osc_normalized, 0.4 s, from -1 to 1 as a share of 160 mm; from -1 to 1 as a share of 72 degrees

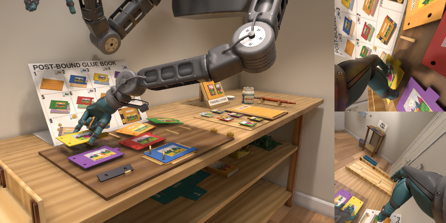R 507 -215 433, 0 0 -100, 100 0 0, 96, tips 15 -12 123, 21 106 124, 4 106 125, -13 107 122. L 480 -126 51, 63 -3 -77, 14 99 8, 53, tips 16 -11 125, 21 -42 64, 4 -117 124, -10 -41 66. Base. Camera 883 596 333, -71 -67 -24, -69 73 0

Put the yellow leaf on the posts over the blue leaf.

[0.000, 0.000, 0.000, 0.000, 0.000, 0.000, -1.00, 0.000, 0.000, 0.000, 0.000, 0.000, 0.000, 0.000, 0.000, 0.000, 0.000, 0.000, 0.000, -0.345, 0.487, 0.090, 0.000, 0.000, 0.007, 0.19, 0.000, 0.000, 0.000, 0.000, 0.000, 0.000, 0.000, 0.000, 0.000, 0.000, 0.000, 0.000, 0.000, 0.000, 0.000]
